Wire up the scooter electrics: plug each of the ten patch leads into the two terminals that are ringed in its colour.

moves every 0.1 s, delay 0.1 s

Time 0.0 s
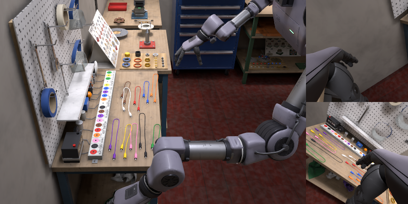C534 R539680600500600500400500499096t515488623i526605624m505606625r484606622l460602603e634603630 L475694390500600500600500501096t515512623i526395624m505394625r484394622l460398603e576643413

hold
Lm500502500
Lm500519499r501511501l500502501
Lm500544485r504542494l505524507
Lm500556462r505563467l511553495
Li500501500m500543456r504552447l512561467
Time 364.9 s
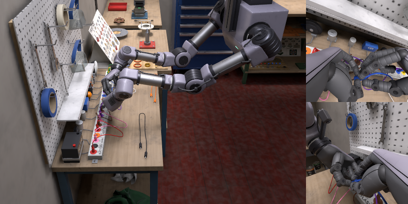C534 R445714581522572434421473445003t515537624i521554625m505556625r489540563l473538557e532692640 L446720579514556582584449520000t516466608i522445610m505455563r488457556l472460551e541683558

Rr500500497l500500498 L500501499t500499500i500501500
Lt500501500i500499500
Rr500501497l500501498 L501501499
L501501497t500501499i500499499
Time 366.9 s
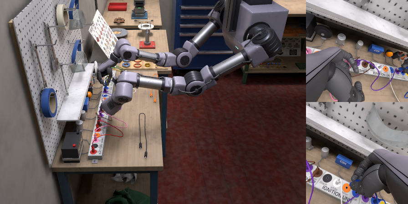C534 R430718616500599485400500505002t515538624i521553625m505556626r488543556l472540551e533690633 L446719569514556582584449520010t515471608i522436610m505456574r489460566l473462559e540682552

R493519518510512503500
R495523510506506502500
R497524505503503501500t502517493i499493497
R499522501t501513495i500495498m500491496
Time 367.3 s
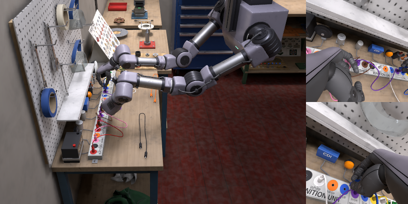C534 R427726624495600498402495520002t515538624i521553625m505556626r488543556l472540551e533690633 L446719569514556582584449520010t515471608i522436610m505456574r489460566l473462559e540682552

R500517500
R499510500
hold
hold
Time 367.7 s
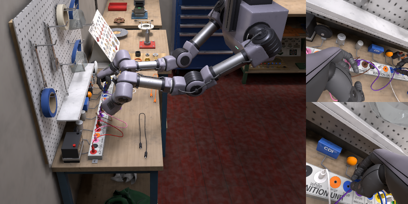C534 R427732624495600498402495520003t515537624i521553625m505557626r488543556l472540551e533690634 L446719569514556582584449520010t515471608i522436610m505456574r489460566l473462559e540682552

hold
hold
R500501499503500500500t502516494i499493497m500490495
R500503498505500500500t503524490i499489496m500486493
R500503497506500499500
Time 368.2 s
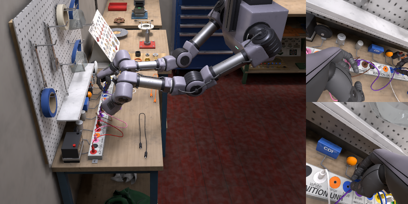C534 R426732624495600500402495520003t515537624i521553625m505557626r488543556l472540551e533690634 L446719569514556582584449520010t515471608i522436610m505456574r489460566l473462559e540682552

R500504497506500499500t503524490
R500506498i499489495
R501508499
R502509501
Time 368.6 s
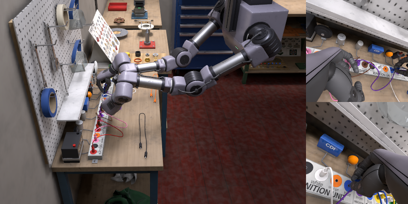C534 R427734623496600507402494520002t515538624i521552625m505556626r488543556l472540551e532688632 L445719569514556582584449520010t515471608i522436610m505456574r489460566l473462559e540682552

R504512501t503526488m500485492
R506514501t504529486i499487494m500483491
R508516500t504532484i499485493m500482490
R509518501t504533483i499484493m500481490
